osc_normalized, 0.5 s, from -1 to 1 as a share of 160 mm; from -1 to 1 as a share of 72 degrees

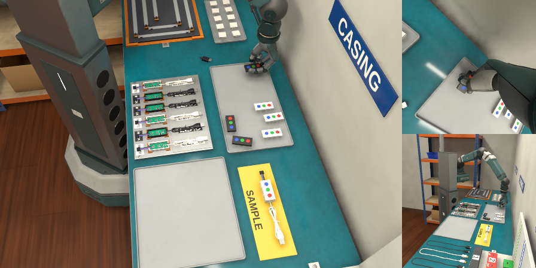R 137 -548 35, -35 49 -80, 46 -65 -60, 0, tips 43 61 111, 21 42 63, 5 45 118. Base. Camera -648 -806 846, 49 28 -82, 48 -88 -1

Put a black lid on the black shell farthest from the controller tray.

[-0.129, 0.234, 0.181, 0.000, 0.000, 0.007, 1.00, 0.000, 0.000, 0.000, 0.000, 0.000, 0.000, 0.000, 0.000, 0.000, 0.000, 0.000, 0.000]
